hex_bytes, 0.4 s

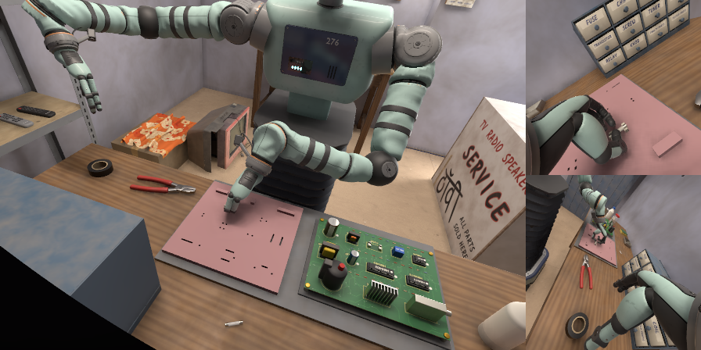R -401 324 649, 0 100 1, 66 0 -75, 81, tips 13 -10 103, 18 89 104, 3 90 105. L -28 497 483, -26 96 8, 30 0 95, 2, tips 15 -28 88, 15 -50 90, 6 -36 61. Camera 525, 7 62 78, 99 -11 0

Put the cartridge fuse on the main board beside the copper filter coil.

8008008008008008000008008008008008008008008008007F37F684B800800800E8B7F882381E7F67C7820800800800
